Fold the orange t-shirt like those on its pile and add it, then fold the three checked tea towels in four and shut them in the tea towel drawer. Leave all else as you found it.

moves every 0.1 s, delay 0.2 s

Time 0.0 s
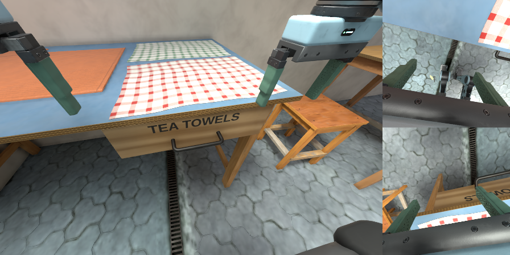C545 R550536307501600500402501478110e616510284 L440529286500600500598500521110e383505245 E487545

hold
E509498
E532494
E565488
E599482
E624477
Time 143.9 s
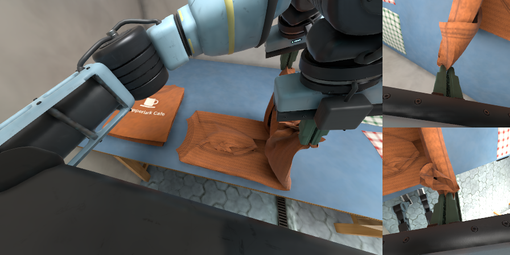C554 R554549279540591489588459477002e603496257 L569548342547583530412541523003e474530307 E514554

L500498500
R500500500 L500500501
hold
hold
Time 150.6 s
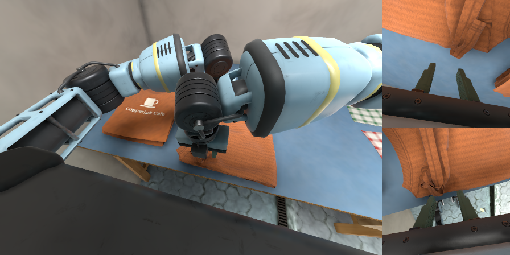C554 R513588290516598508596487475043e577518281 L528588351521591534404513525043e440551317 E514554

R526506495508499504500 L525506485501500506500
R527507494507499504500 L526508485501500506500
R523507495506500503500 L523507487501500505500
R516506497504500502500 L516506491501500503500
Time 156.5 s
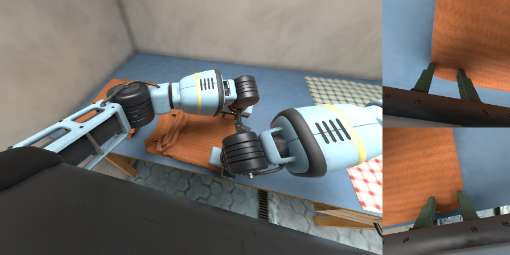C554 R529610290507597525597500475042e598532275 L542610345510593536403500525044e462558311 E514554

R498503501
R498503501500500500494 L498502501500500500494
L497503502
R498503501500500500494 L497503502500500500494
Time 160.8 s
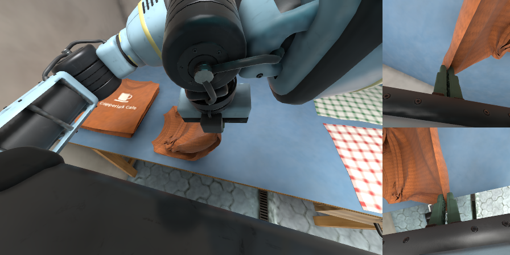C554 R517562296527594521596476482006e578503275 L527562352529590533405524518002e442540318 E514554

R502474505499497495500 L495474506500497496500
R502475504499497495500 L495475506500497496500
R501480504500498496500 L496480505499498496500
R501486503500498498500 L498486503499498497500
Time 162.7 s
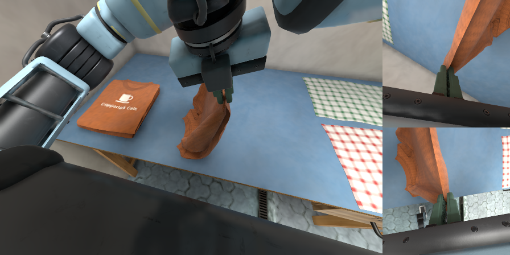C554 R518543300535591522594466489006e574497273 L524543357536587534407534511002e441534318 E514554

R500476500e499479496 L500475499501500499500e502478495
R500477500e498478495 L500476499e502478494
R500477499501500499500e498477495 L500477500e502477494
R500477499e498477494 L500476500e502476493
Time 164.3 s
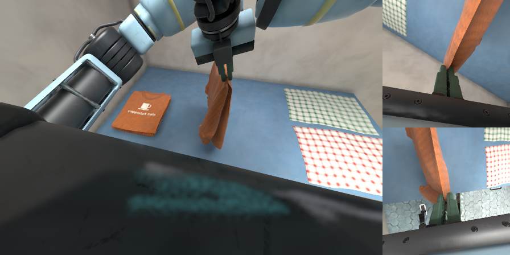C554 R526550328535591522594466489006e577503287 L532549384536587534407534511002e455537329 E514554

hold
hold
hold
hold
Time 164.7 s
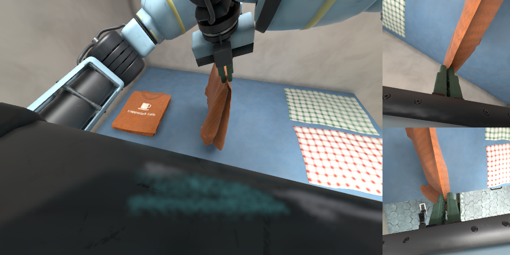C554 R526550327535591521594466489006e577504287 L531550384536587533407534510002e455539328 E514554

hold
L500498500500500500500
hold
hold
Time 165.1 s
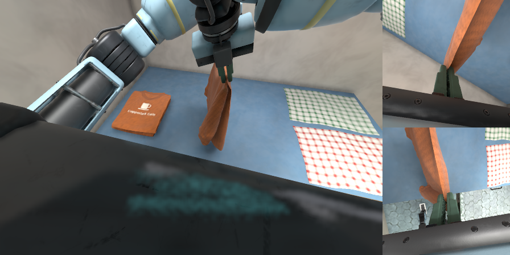C554 R526550327535591521594466489006e577504287 L531551384536587533407534510002e455539328 E514554

hold
hold
hold
hold
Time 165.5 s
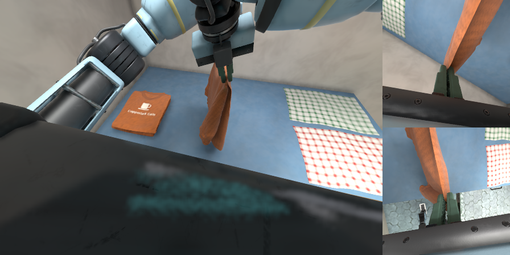C554 R526550327535591521594466489006e577504287 L531550384536587533407534510002e455538328 E514554

hold
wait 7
R502499503500498498500 L498498503500498499500
R505498506500495497500e498493497 L497497507500496497500
R507497510501493495500e498487493 L495496511501494495500
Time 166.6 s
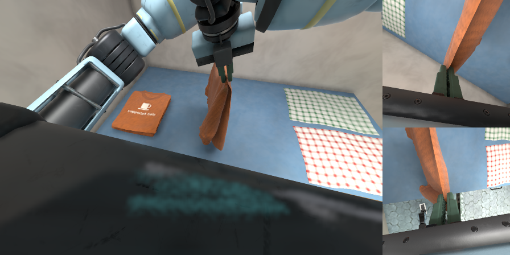C554 R526550327535591522594466489006e577504287 L531550384536587533407534510002e455538328 E514554

R509496513501492494500e497484491 L494496513501492494500
R510496514501491493500e496485492 L493496514501491493500
R511496515501491493500e498491495 L493496515501491493500
R510496516501491493500 L493496515501491493500
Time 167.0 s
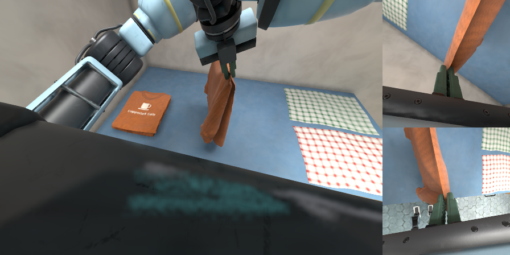C554 R529549332539588525592460497006e576500285 L530549388538585537408540503002e454539328 E514554

R510496516501491494500 L494495515501491493500
R510497516501491494500 L494497514501491494500
R510497517501491493500 L494498514501491494500
R510497518501491493500 L494497514501491493500
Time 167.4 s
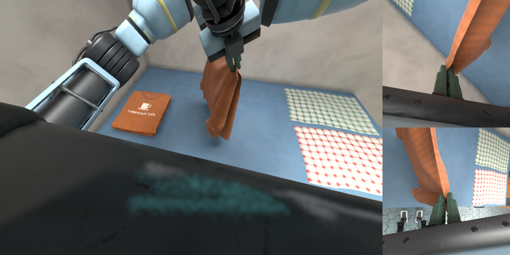C554 R533548338544584532587451509006e575498284 L527547394541580543413549491002e451540329 E514554

R510498518502491493500 L493498515501491493500
R510498519502491494500 L493498515502491494500
R510499519503491494500 L494498515503491494500
R510499520503491494500 L495498514503491494500
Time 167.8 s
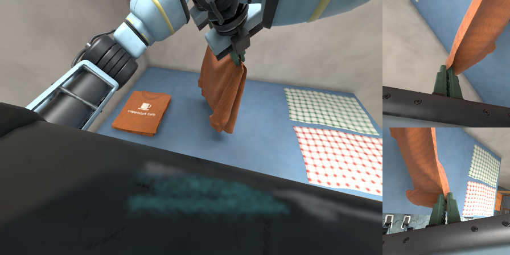C554 R537547346547579539580443520006e576498284 L524546401542576550420557481002e450541329 E514554

R509499521504490495500 L495498514503491495500
R509498521504491495500 L494499515504491495500
R510499521504491495500 L494500515504491495500
R509499522503491495500 L494499514504491494500
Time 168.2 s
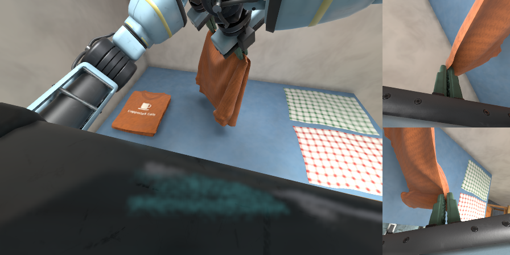C554 R542546354548573548571435527006e578499284 L521546407541570558428564473002e449543329 E514554

R509499523503491494500 L493498514504491494500
R509499524504490494500 L493498514503491495500
R509499524504490495500 L494499515503491495500
R510499524504491495500 L495499514504491494500
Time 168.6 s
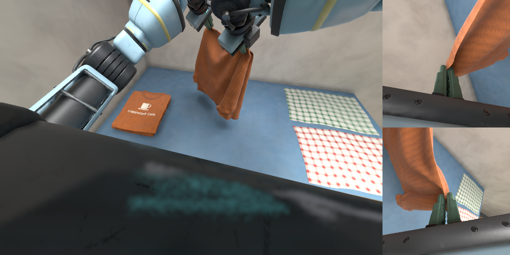C554 R546546364547567558562429533006e579501285 L519545413538563567438572468002e448545329 E514554

R509499525504491495500 L495500514504490494500
R508500526504491495500 L494500514504490495500
R509499526504491495500 L494500514504491495500
R509500526504490494500 L495500513504491495500
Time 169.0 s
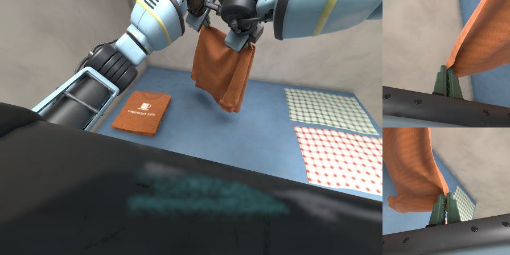C554 R550546374543560567551422537006e581503286 L516545420533557575449578463002e448546329 E514554

R509501525504491494500 L495500513503491495500
R507500521503493496500 L496500510503493495500
R504500514502495498500 L496500507502495497500
R502500507501497499500 L498500503
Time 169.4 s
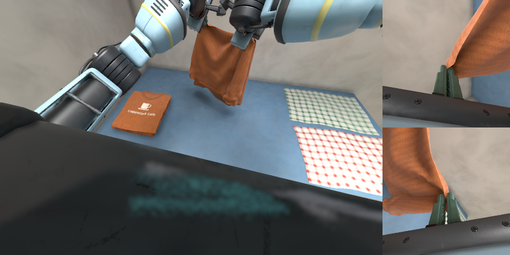C554 R554546386538553576539417539006e583507287 L514546425526551582460583461002e451547329 E514554

hold
L500499500
L500500500500500499500
hold
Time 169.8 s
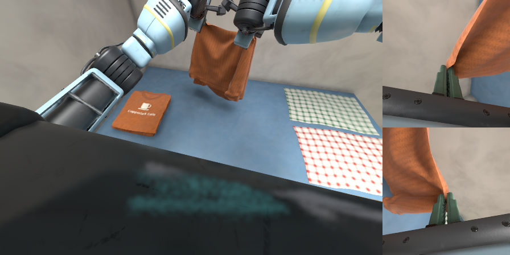C554 R555546390535551578535415540006e583509287 L513546427524549584464585461002e451547329 E514554

hold
hold
B501500502
B504501510
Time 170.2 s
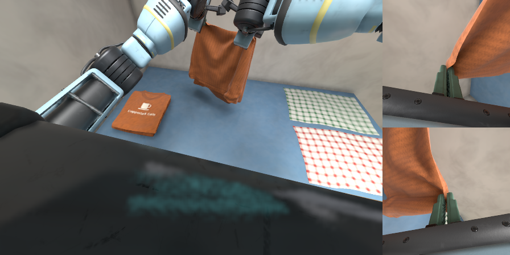C554 R555546390535551578535415540006e583509287 L513546427525549584465585461002e451547329 E514554

B510502523
B517502538
B523503552
B528504562
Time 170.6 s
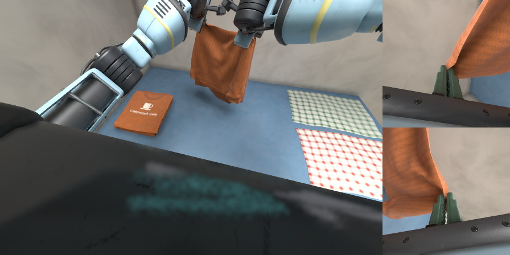C554 R555546390535551579535415539006e583509288 L513545428524549584465585461002e451547329 E514554

B531505569
B532506573
B532506574
B531506571
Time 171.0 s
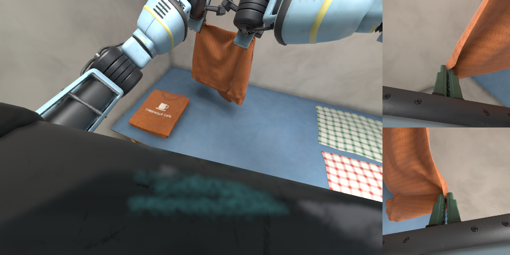C554 R555546390535551578535415540005e583509288 L513546427524549584465585461002e451547329 E514554

B528505565
B524504556
B519503544
B514502531
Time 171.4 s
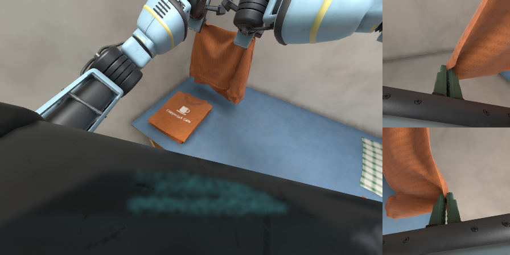C554 R555546390535551578535415540005e583509287 L513546427525549584465585461002e451547328 E514554

B507501516
hold
hold
hold
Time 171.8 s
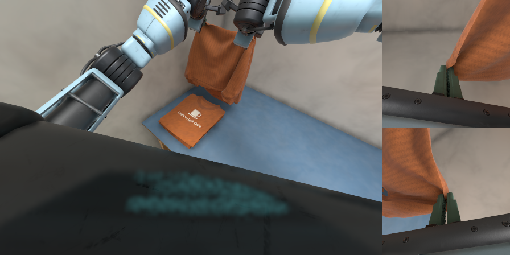C554 R555546389535551578535415540005e583509287 L513546427525549584465585461002e451547328 E514554

hold
hold
hold
hold
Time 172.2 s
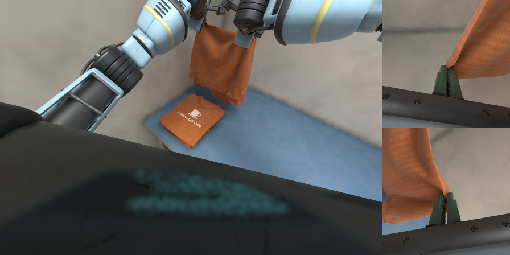C554 R555546390535551578535415540005e583509288 L513545427525549584465585461002e451547329 E514554

L500498499
hold
L500500500
hold
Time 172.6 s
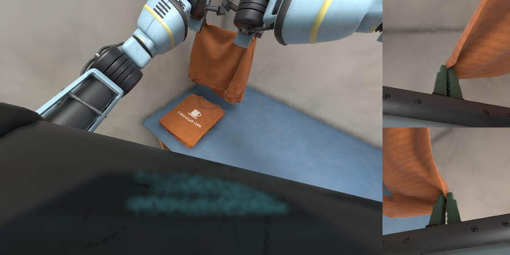C554 R555546390535551578535415540005e583509288 L513545427525549584465585461002e451547329 E514554

hold
hold
hold
hold
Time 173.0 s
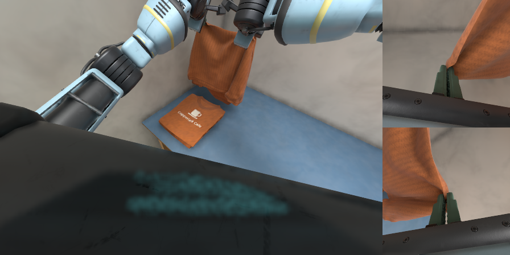C554 R555546390535551578535415540005e583509287 L513546427525549584465585461002e451547329 E514554

hold
hold
hold
hold
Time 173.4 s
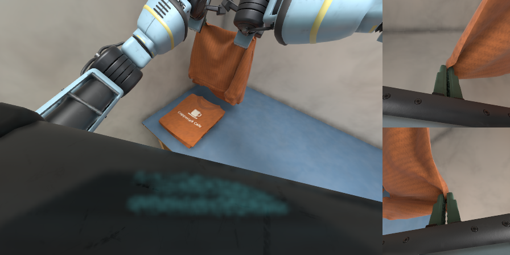C554 R555546390535551578535415540005e583509287 L513546427525549584465585461002e451547329 E514554

hold
hold
hold
hold
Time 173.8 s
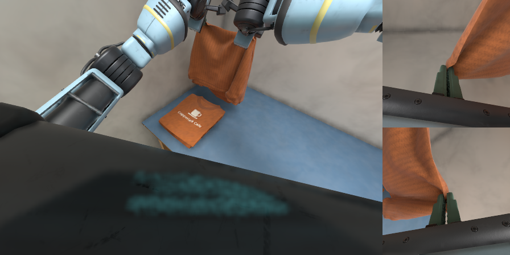C554 R555546390535551578535415540005e583509287 L513546427525549584465585461002e451547329 E514554

hold
hold
hold
hold
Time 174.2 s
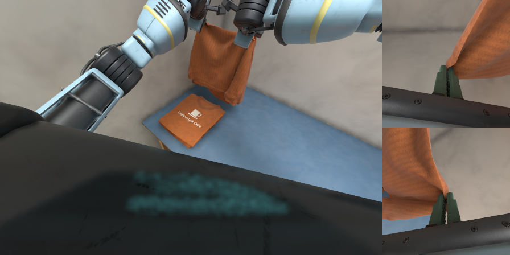C554 R555546390535551578535415540005e583509287 L513546427525549584465585461002e451547329 E514554

hold
hold
hold
hold
hold
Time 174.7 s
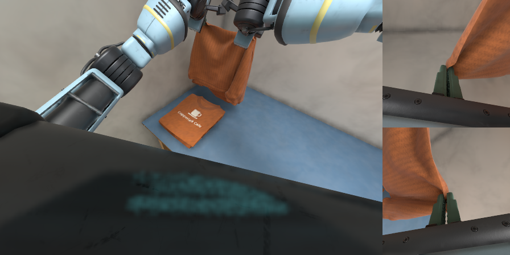C554 R555546390535551578535415540005e583509287 L513546427525549584465585461002e451547329 E514554

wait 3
R501502504501500499500 L500503504501500499500
R503505508 L501506508
R504510512502500498500 L501511512502499499500
R505512514503499498500 L501511514503499498500
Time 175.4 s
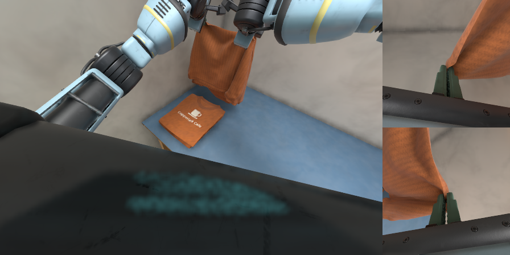C554 R555546390535551579535415539005e583509288 L513546428525548584465585461002e451547329 E514554

R504513512503499498500 L501514513502499497500
R503512510503500498500 L501514511502499497500
R501514507502500497500 L500515507503499498500
R501515504502499498500 L499516504
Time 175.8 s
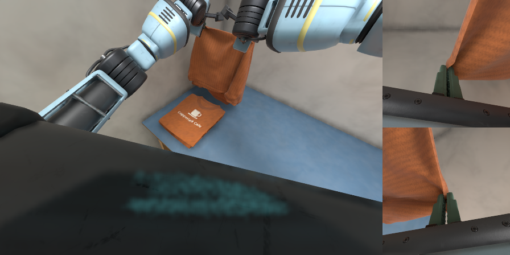C554 R557551395536547581532413537005e581513290 L513551433525545585468587463002e455548328 E514554

R500517500 L498517501501500499500
R499518498 L498518498
R498521497 L498521496
R496521496 L497521496
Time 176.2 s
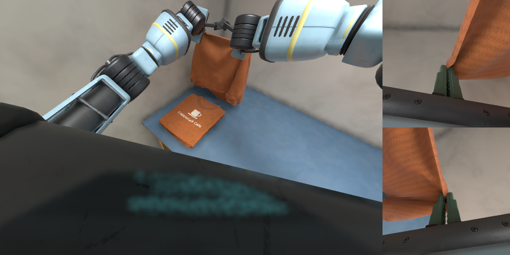C554 R558558397536544582530411534005e581517291 L513558436525543587470589465002e455552327 E514554

R496518495 L496518496
R495515494 L495515495
R495511494 L495511494
R494508493499500500500 L494508493499500500500
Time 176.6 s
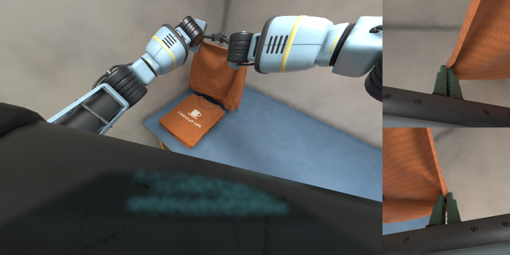C554 R556566396536544582530411535005e581521293 L512566434525543587470589465002e451558327 E514554

R493506492498500501500 L493506492498500501500
R492505490498500501500 L492505490
R490504488498500501500 L490505488498500502500
R488504487498500502500 L488505487
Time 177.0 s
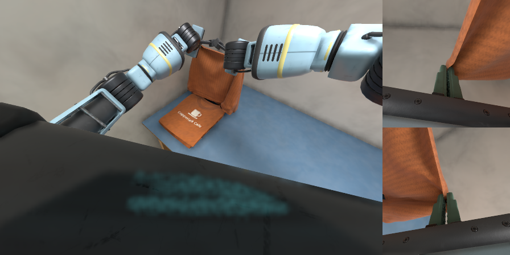C554 R554570393536545582530412536005e581522293 L510570431525544586469588464002e446563327 E514554

R487503485e497494499 L487503486498500501500
R487503484498501501500 L486503485498500501500
R485502482498501501500 L486502483498500501500
R485503482498500502500 L485503483498500502500
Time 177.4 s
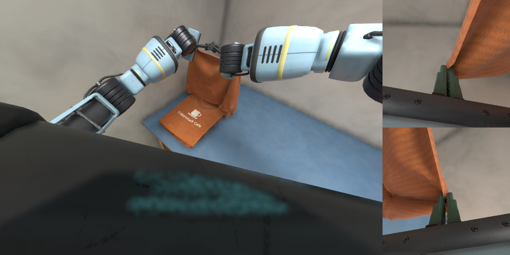C554 R549572388535548580532413538005e581521293 L505572426524546585467587462002e439566326 E514554

R488502485 L487502486
R492500490499500501500 L491500490
R496500495 L496501494
hold
